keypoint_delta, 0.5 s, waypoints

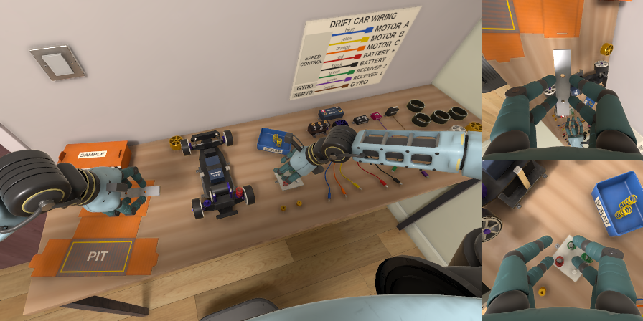R 138 581 408, -41 87 29, 57 0 82, 28, tips 19 -22 131, 19 22 131, -19 22 131, -19 -22 131. L -246 452 251, 15 89 43, -4 -43 90, 18, tips 19 17 131, 19 -17 131, -19 -16 131, -19 17 131. Base. Head -17 53. Camera 655, 0 80 60, 100 0 0

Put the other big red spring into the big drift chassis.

R501504494502500499495501493i500500500m500500500r500500500 L500500500500507487499494515t500495499i500507498m500509497r500493498
